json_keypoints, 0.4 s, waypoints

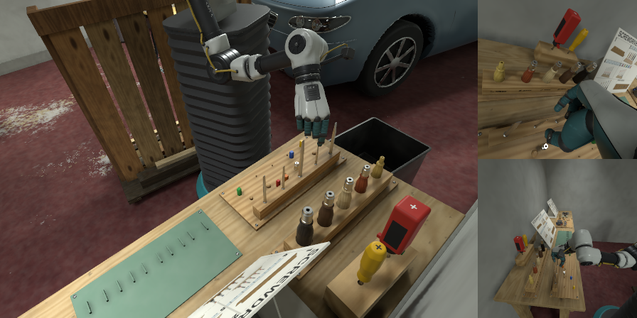R 505 -355 137, 7 3 -100, 52 -85 1, 19, tips 15 23 124, 15 71 126, 6 43 74, -10 40 66, -22 39 59. Base. Camera 654 -923 598, -43 60 -68, 85 51 -9
{"arm": {"points": [496.5, -358.2, 257.1, 494.8, -337.8, 137.3, 515.3, -371.3, 137.7], "thumb": [14.9, 22.9, 124.2], "index": [15.4, 71.0, 125.8], "middle": [6.2, 43.3, 74.1], "ring": [-10.0, 40.0, 65.7], "little": [-21.5, 39.4, 59.2]}, "base": [0.0, 0.0, 0.000]}

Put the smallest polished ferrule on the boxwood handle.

{"arm": {"points": [440.8, -371.4, 196.1, 441.5, -347.4, 76.8, 462.7, -381.1, 76.8], "thumb": [15.1, 23.2, 124.2], "index": [15.4, 71.2, 125.3], "middle": [6.1, 43.4, 73.9], "ring": [-10.1, 40.3, 65.4], "little": [-21.0, 39.3, 59.3]}, "base": [0.1, 0.0, 0.000]}
